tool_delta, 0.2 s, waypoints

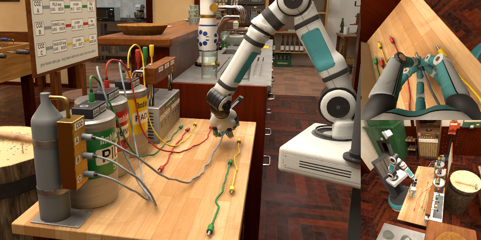R 181 494 1611, 18 68 71, -17 73 -66, 11, tips 0 -14 142, 12 -4 142, 9 10 143, -9 10 142, -12 -4 142. Base. Camera 547, 0 27 96, 100 0 0

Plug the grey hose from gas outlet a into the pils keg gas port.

R500489489499500500489t500505497i489504493m490491492r509491493l511504493 B500500500
